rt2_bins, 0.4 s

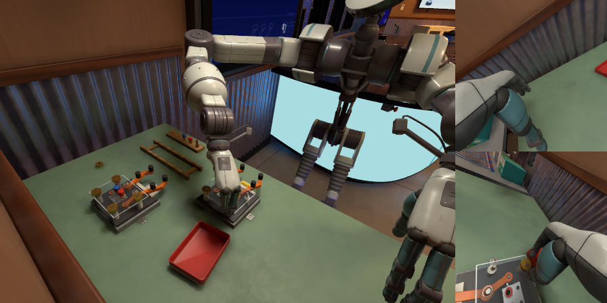R 758 -161 83, 2 3 -100, 74 67 4, 15, tips 13 32 153, 23 81 155, 9 54 93. L 812 220 240, 0 -1 -100, -100 0 0, 119, tips 21 14 152, 30 -130 154, 6 -130 154. Base. Camera 1166 81 600, -70 -44 -56, -55 84 4

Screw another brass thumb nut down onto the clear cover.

0 122 124 128 128 128 128 226 130 128 128 128 128 128 128 128 128 128 128 128 128 128 128 0 128 128 128 128 128 128 128 128 128 128 128 128
